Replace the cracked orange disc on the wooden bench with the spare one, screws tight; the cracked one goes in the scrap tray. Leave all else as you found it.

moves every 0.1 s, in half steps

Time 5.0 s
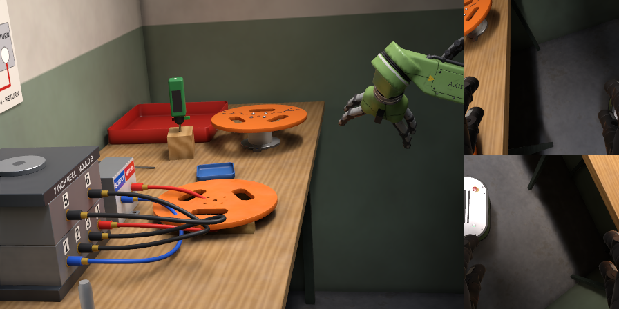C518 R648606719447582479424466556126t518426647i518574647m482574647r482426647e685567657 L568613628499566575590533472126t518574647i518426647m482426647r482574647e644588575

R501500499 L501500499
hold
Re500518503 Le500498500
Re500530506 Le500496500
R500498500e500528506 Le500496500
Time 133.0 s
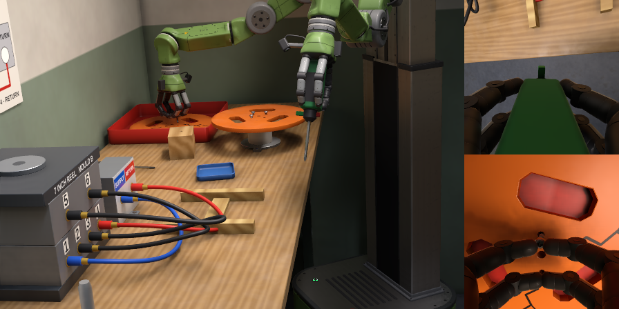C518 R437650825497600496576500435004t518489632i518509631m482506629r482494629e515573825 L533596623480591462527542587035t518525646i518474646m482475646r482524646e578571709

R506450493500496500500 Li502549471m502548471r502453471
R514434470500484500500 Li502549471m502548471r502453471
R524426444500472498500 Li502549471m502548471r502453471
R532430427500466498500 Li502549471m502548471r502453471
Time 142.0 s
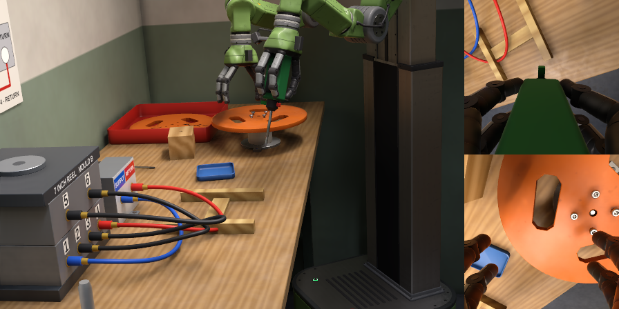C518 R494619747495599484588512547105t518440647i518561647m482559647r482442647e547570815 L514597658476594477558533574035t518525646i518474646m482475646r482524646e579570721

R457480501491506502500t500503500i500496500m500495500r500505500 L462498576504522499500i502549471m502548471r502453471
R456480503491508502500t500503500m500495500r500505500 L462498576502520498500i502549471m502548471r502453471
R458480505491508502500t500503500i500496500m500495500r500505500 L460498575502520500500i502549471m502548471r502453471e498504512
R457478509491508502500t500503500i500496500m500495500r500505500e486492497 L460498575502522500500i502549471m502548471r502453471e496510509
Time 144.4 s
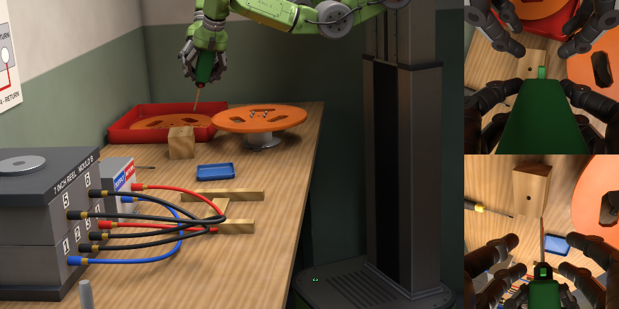C518 R465601758484588456596524514047t518470647i518533647m482525647r482476647e542569817 L469599739472591532596524514035t518525646i518474646m482475646r482524646e559566728

Rt500505500i500494500m500495500r500505500 Li501549471m501548471r501453471
Rt500505500i500494500m500495500r500505500 Li501549471m501548471r501453471
Rt500505500i500494500m500495500r500505500 Li501549471m501548471r501453471
R502498498t500505500i500494500m500495500r500505500 L503498496i501549471m501548471r501453471
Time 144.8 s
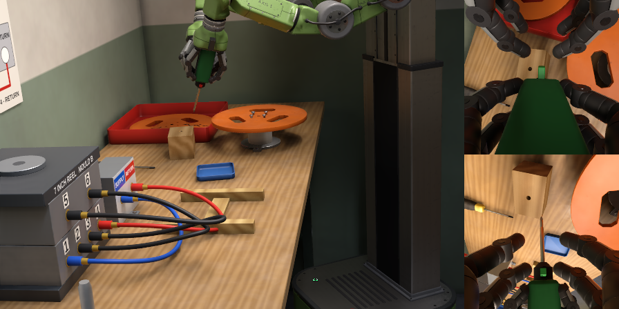C518 R465601758484588456596524514034t518476647i518526647m482520647r482481647e542569817 L469599739472591532596524514035t518525646i518474646m482475646r482524646e559566728

Rt500505500i500494500m500495500r500505500 Li501549471m501548471r501453471
Rt500505500i500494500m500495500r500505500 Li501549471m501548471r501453471
Rt500505500i500494500m500495500r500505500 Li501549471m501548471r501453471
Rt500505500i500494500m500495500r500505500 Li501549471m501548471r501453471
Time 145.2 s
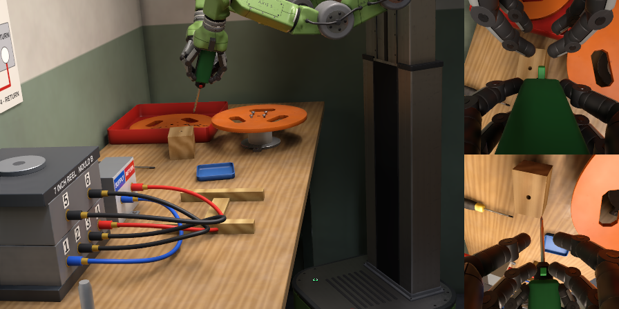C518 R465601758484588456596524514021t518482647i518519647m482514647r482487647e542569817 L469599739472591532596524514035t518525646i518474646m482475646r482524646e560566728

R502500500t500505500i500494500m500495500r500505500 Li501549471m501548471r501453471
Rt500505500i500494500m500495500r500505500 Li501549471m501548471r501453471
Rt500505500i500494500m500495500r500505500 Li501549471m501548471r501453471
Rt500505500i500494500m500494500r500505500 Li501549471m501548471r501453471
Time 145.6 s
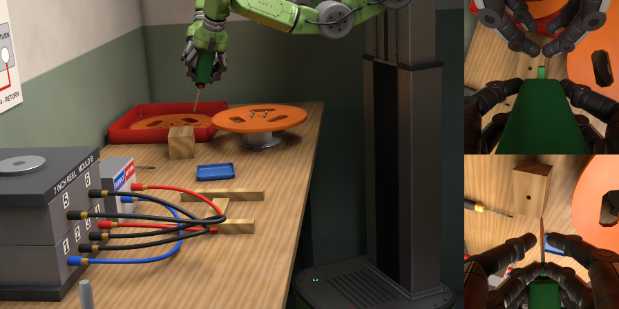C518 R465601758484588456596524514009t518488647i518513647m482509647r482492647e542569817 L469599739472591532596524515035t518525646i518474646m482475646r482524646e560566728

Rt500505500i500494500 Li501549471m501548471r501453471
R505500497t500505500i500494499 Li501549471m501548471r501453471
R504502489t500501500i500498499m500497499r500503499 Li501549471m501548471r501453471
R504504482t500504498i500493497m500491496r500509496 Li501549471m501548471r501453471
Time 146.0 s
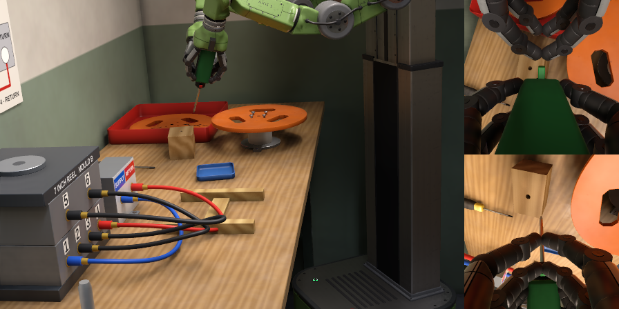C518 R466602757484588456596524514000t518493647i518507647m482507648r482493648e542570817 L469599739472591532596524515035t518525646i518474646m482475646r482524646e560566728

R504506482t500507497i500489495m500487494r500513494 Li501549471m501548471r501453471
R503506484t500507497i500489495m500487494 Li501549471m501548471r501453471
R503504484t500503499i500495498m500492497r500508497 Li501549471m501548471r501453471
R504502489t500502499m500493497r500506497 Li501549471m501548471r501453471
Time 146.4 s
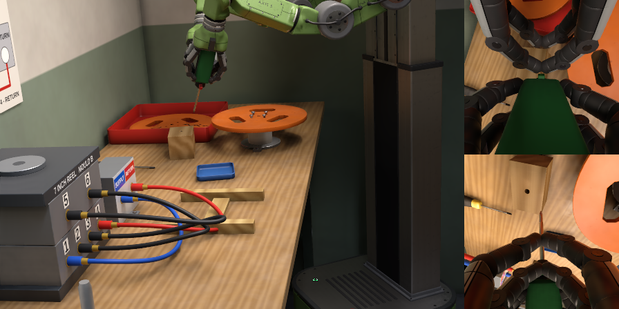C518 R466603753485588456596524514000t518494646i518506646m482506647r482495647e541570816 L469599739472591532596524515035t518525646i518474646m482475646r482524646e559566728

hold
R502496509i500496498m500494497r500506497
R500488529r500506497
R495482554502502500500t500499499i500499499m500497498r500503498
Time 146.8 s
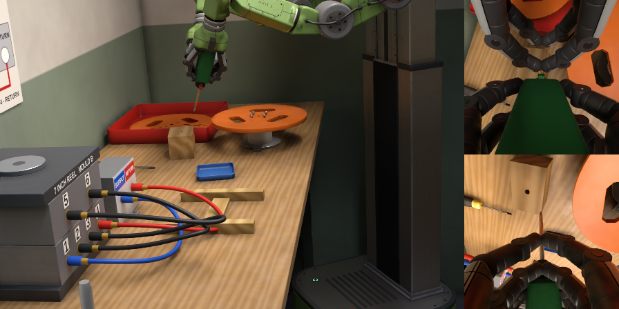C518 R466602755484588456596524514000t518493646i518506646m482506647r482494647e541570817 L469599739472591532596524515035t518525646i518474646m482475646r482524646e560566728

R487480581504508499500t500485502i500514502m500513501r500486501
R476486597507516497500t500468502i500532502m500533501r500467501
R463496598511524498500t500464500i500538500m500539500r500461500
R455504597513530499500
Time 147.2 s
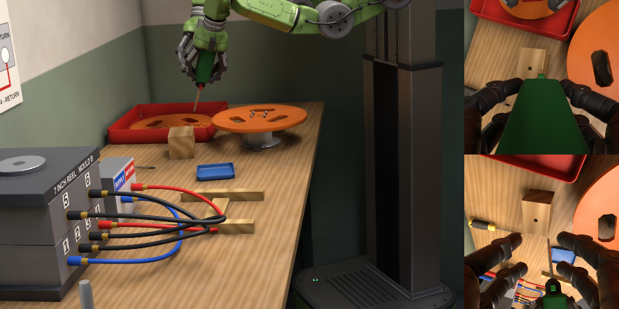C518 R460600774481590461597523505049t518466648i518531649m482531649r482469649e542568820 L469599739472591532596524514035t518525646i518474646m482475646r482524646e560566728

R453506596515532499500e486488507 Le498500500
R457506599515532499500 L506496501498504500500
R463506600514532501500 L513494507494508499500
R468506604512532502500m500500499r500501500 L524494513490516500500
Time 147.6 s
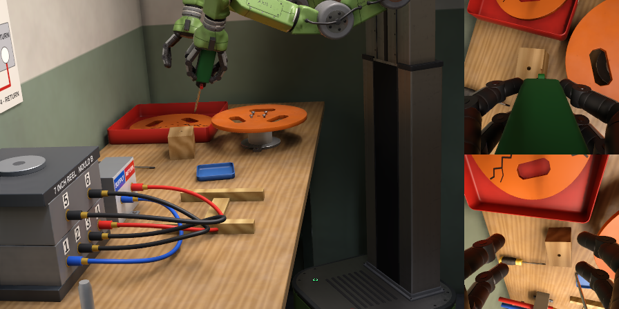C518 R451601795475593475596522484075t518454647i518546646m482546647r482454647e540567822 L470599739474591531596524511035t518525646i518474646m482475646r482524646e560566728

R474506605512532502500m500499500r500501500 L533492519484524499500
R480506606512532502500 L538490522482528498500
R484506607511532504500 L540490523480530498500
R488506606511532506500 L540492523480530496500
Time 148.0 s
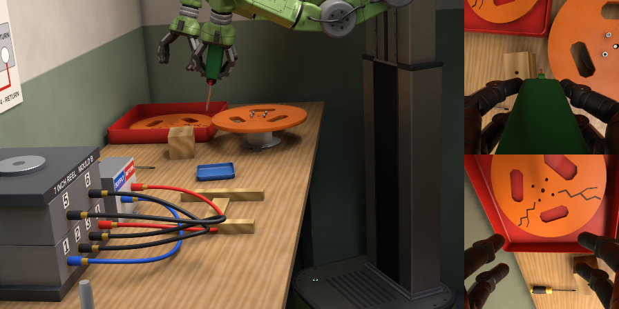C518 R445603818468594488590526464075t518454646i518546646m482546647r482454647e539568824 L477598744479595524597524490035t518525646i518474646m482475646r482524646e563566731

R492508607511532508500 L540492523483532494500
R494506605511532508500 L540492523485532495500
R498506606510532510500 L540490523485532495500
R503506593508530510500 L540490523485532493500
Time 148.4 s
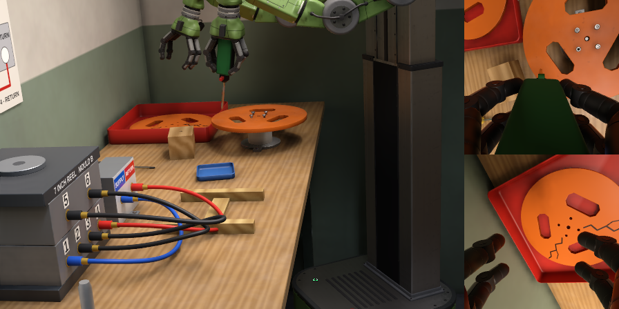C518 R444605839463593501579532448075t518454646i518546646m482545647r482454647e540570827 L485597748486598517593519468035t518525646i518474646m482475646r482524646e565564733

R504504570507524508500 L540492523485532493500
R503502544505514505500 L540492523485532493500
R503500517504506503500 L540492523486532491500
L538494522488532489500
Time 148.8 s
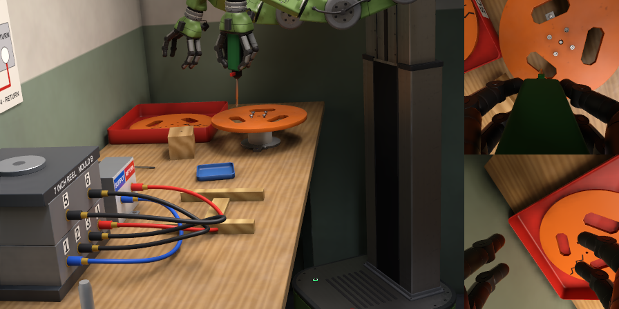C518 R444606853459591510569538439075t518454646i518546646m482545647r482454647e541571828 L494595753495600506581508442035t518525646i518474646m482475646r482524646e568561735

L537498520488530489500
L529506516491522492500
L519522508496512497500
L508526502
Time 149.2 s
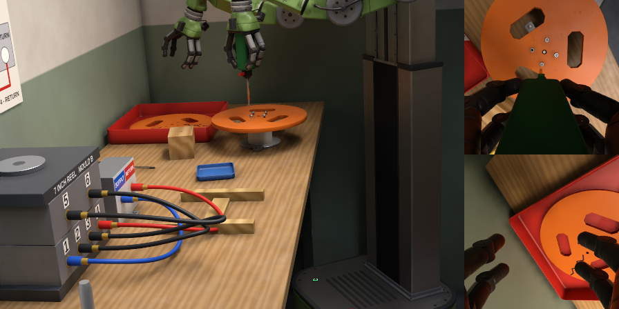C518 R444606853459591511569538439075t518454646i518546646m482545647r482454647e541571828 L500598756501600500571500429035t518525646i518474646m482475646r482524646e570560737

hold
L502500498500500500500
hold
hold
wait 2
